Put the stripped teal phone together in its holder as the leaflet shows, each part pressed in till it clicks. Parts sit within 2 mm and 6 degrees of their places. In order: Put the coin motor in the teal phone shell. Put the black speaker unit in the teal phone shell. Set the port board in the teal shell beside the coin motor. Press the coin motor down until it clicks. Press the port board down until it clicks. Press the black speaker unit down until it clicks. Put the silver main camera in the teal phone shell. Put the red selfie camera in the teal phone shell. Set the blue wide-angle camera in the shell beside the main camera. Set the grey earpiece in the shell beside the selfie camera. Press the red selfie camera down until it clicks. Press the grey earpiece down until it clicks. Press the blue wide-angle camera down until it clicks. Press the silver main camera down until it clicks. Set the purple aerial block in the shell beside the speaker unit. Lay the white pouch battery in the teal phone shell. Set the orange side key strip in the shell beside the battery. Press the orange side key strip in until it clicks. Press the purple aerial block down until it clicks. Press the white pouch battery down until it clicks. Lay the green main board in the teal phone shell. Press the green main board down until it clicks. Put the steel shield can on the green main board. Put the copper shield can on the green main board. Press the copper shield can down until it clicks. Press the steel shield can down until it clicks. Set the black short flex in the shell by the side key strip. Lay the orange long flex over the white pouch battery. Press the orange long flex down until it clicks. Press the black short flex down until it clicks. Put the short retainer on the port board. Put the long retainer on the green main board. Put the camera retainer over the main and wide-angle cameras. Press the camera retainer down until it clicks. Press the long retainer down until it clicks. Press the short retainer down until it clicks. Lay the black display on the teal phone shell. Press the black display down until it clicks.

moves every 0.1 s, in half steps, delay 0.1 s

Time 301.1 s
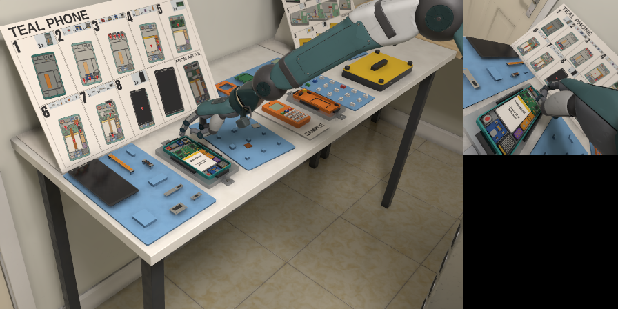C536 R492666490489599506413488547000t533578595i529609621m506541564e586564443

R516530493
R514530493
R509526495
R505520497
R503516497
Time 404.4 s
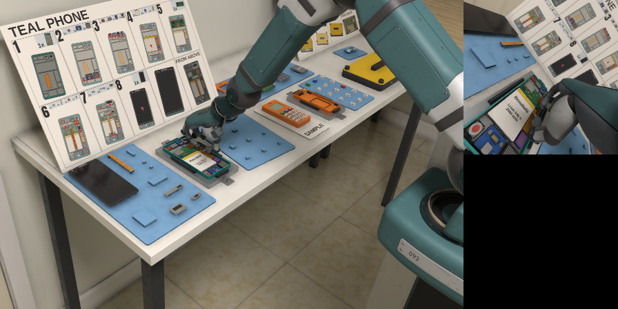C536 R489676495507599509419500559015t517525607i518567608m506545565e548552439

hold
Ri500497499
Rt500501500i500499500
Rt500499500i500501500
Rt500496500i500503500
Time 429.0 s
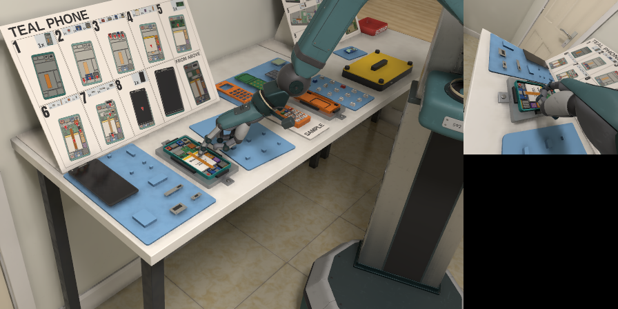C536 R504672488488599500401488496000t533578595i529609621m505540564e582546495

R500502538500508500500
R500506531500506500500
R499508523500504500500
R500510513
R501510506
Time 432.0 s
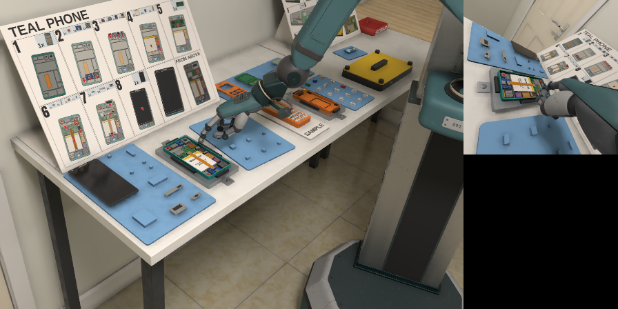C536 R504670499488599500401488503000t533578595i529610621m505540564e582545500

R501492508500502500500
hold
hold
hold
R499510492500498500500
R500518484
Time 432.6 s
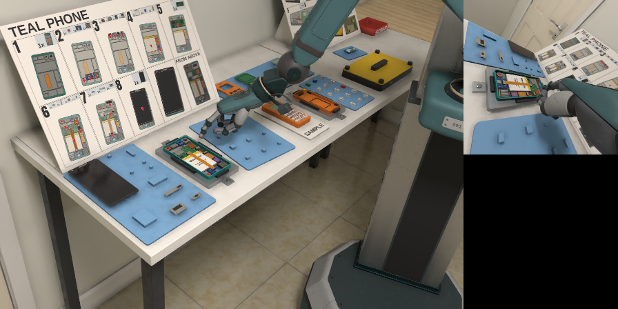C536 R504669500488599501401488504000t533578595i529610621m505540564e584544500

R501522483500496500500
R500518487
R501516493
R500512497
R500506500
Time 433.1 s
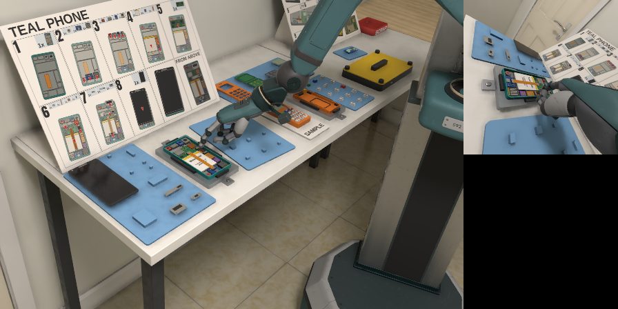C536 R504674497488599500401488502000t533578595i529610621m505540564e581547499

R500504500
R503512500
R506520499
R507524501
R510526500i500498501
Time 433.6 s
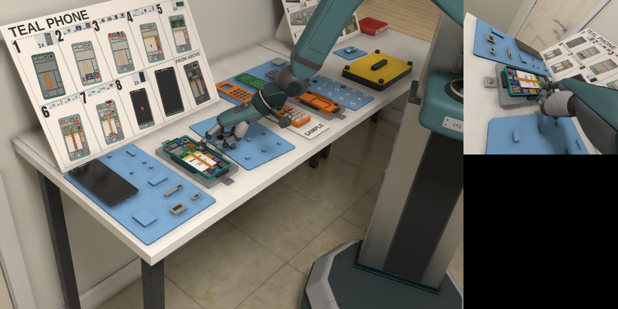C536 R505676497487599500401487502000t533578595i529612620m505540564e579548499

R507530501
R507532501i500495502
R507534501i500491504
R506534502i500488505
Ri501485507
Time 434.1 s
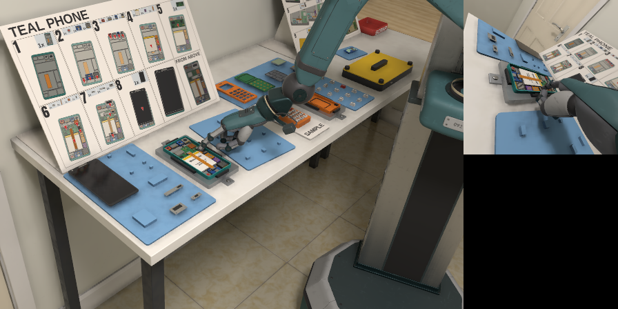C536 R506678496482598500402482503000t533578595i528620616m505540564e578551499

Ri501484507
R496514505i501482508
R492500504i501481508
R489488504i501481508
R490480502i501484506
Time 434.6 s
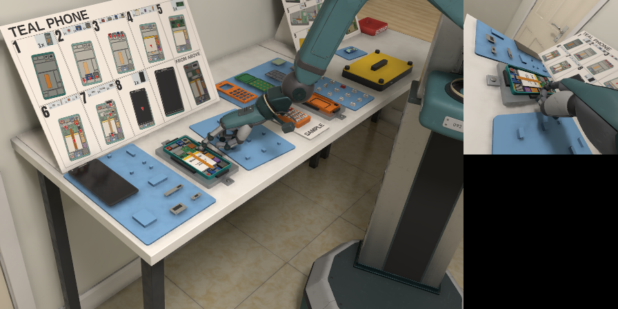C536 R505677497483598500402483503000t533578595i529614620m505540564e578550499

R495476503i501487504
R499474502i500488503
R502482501i499499500
R500492500i499507498
Ri499509497
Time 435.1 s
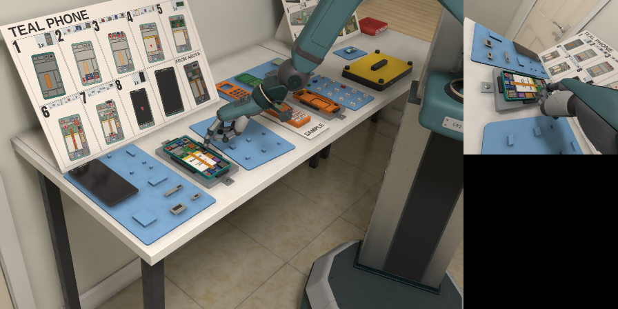C536 R505672497487599500401487502000t533578595i529599625m505540564e582546499

Ri500509497
hold
R501494506
R500488513500502500500
R500484516500504500500
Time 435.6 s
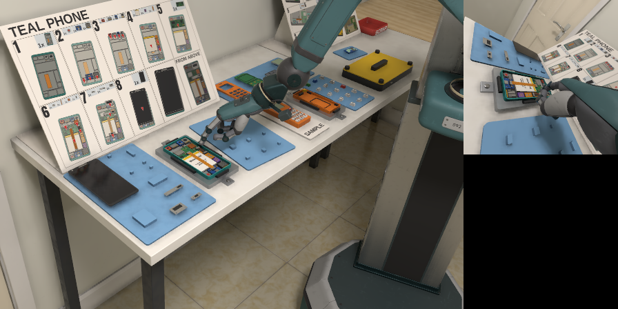C536 R504671498488599500401488502000t533578595i529609622m505540564e582545499

R500486513
R499492507
hold
R500500503
hold
hold
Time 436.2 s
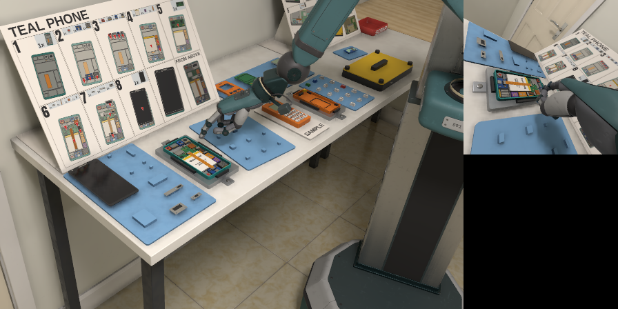C536 R504669500488599501401488504000t533578595i529609622m505540564e584544500

hold
R500496500
R500492500
R500492500
hold
hold
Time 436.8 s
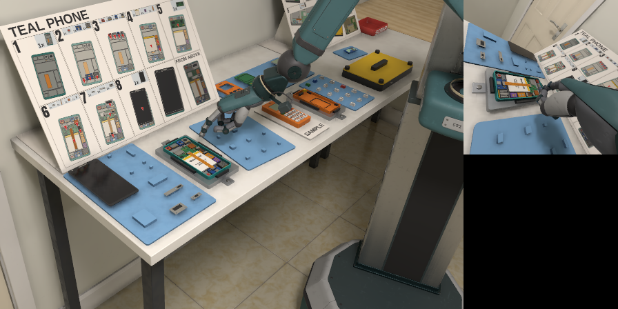C536 R504668500488599501401488504000t533578595i529609622m505540564e584543500

hold
Rt500498502i499500500
Rt499484516i496499501m500500502
Rt494458529i491498501m500501505
Rt489432528i489497502m501502507
Rt486428514i492497501m501501506
Rt487448501i495497501m501502505
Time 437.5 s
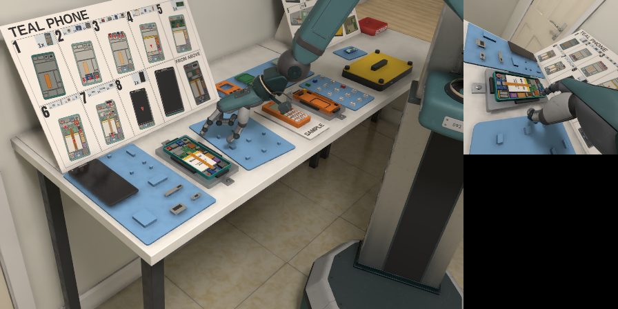C536 R504668500488599501401488504031t526528626i519608623m506541570e584543500

Rt492472496m500502504
hold
hold
R500486500
R500474500
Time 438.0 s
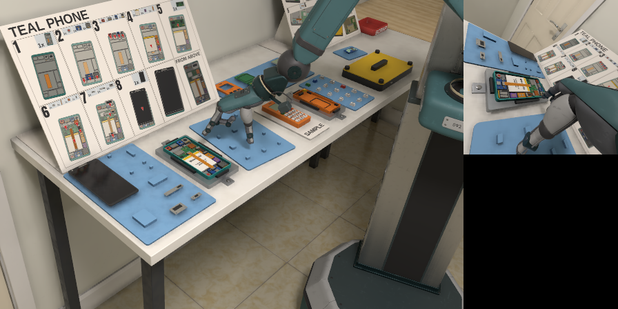C536 R504668500488599501401488504069t516489623i516603625m506543574e584543500

R500476500t500499500
hold
hold
hold
hold
B506500501
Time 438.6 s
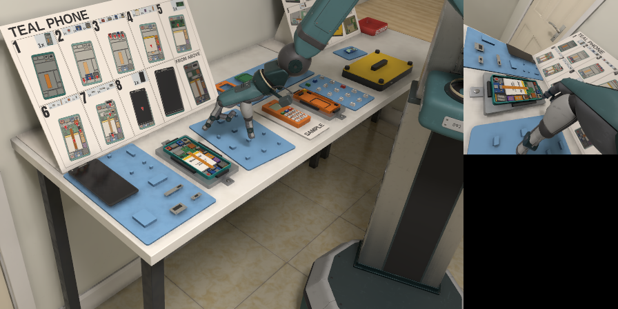C536 R504664500488599501401488504070t515488623i516603625m506544574e587541500

B518500503
B532500506
B544500508
B554500510
B562501511
